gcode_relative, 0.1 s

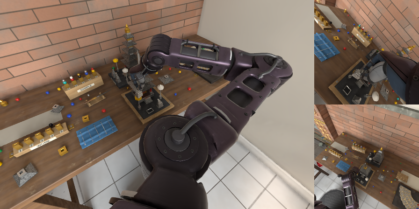R 241 -455 966, -1 2 -100, 88 -48 -1, 0, tips 13 31 104, 14 49 105, 6 37 54, -8 35 48, -18 35 44. Base. Head -75 49. Camera 69 -79 1331, 17 -63 -75, -97 -26 0

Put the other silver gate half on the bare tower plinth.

G91 G1 X-9.0 Y-2.9 Z-16.0 A-0.1 B0.0 C-2.2 S0.0
